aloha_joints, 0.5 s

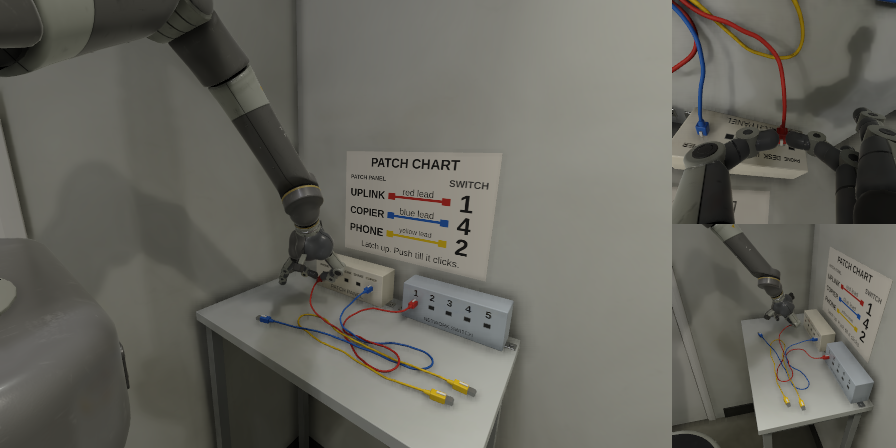R joints -42 58 -24 92 -99 -19 36, 705 302 81, 41 19 -89, -37 93 3, 7, tips 0 -18 159, 30 98 175, 0 12 160, -30 94 177. Torso joints 912. Camera 126 -241 421, 75 62 -23, 64 -77 1
[-0.739, 1.015, -0.412, 1.607, -1.729, -0.326, 0.628, 0.05, 0.000, -0.018, 0.159, 0.030, 0.098, 0.175, 0.000, 0.012, 0.160, -0.030, 0.094, 0.177, 0.912]

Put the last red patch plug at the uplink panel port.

[-0.776, 1.105, -0.511, 1.546, -1.759, -0.330, 0.882, 0.00, 0.000, -0.008, 0.152, 0.030, 0.098, 0.175, 0.000, -0.004, 0.150, -0.030, 0.094, 0.177, 0.912]
